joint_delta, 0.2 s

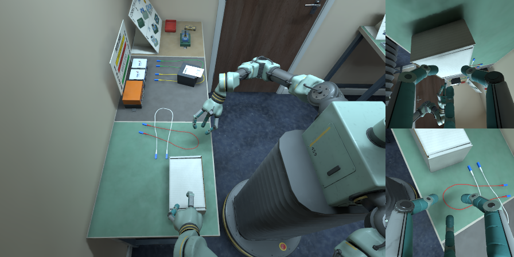R joints 40 63 -38 122 99 -84 124, 480 -261 968, 39 40 -83, 63 -77 -8, 52, tips 0 -34 146, 29 17 147, -29 17 147. L joints 61 35 -51 86 123 -93 -95, 561 92 990, 3 -69 -73, 96 21 -16, 52, tips 0 34 147, 29 -17 147, -30 -17 147. Torso joints 400. Base. Camera 577 277 1774, -5 -55 -83, -100 3 4

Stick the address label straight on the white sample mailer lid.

R364619567535378656459501i500500500m500500500 L512482501426529520555499t500500500i500499500m501500500 B500500500
